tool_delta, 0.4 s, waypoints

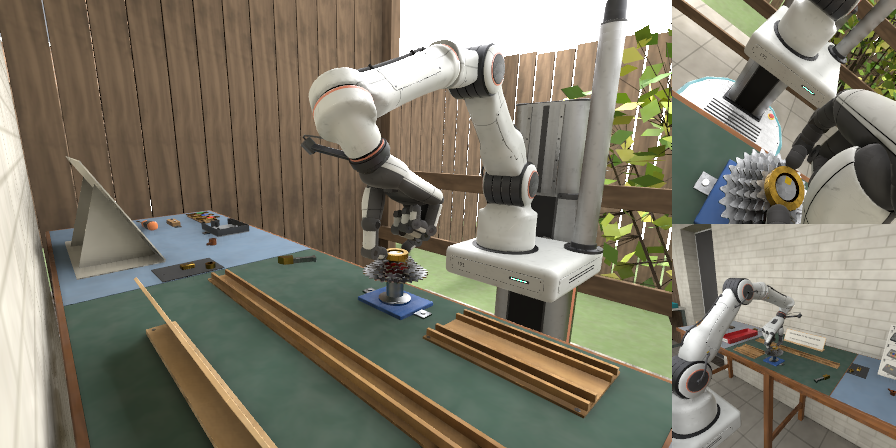R 104 212 649, 0 100 -1, 80 0 60, 27, tips 22 34 154, 24 100 156, 9 64 89, -14 60 80, -31 60 73. Base. Camera 302, 0 22 98, 100 2 0

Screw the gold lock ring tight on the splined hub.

R500502500499500399501t500500500i500500500m500497513r500497509l501496508 B500500500
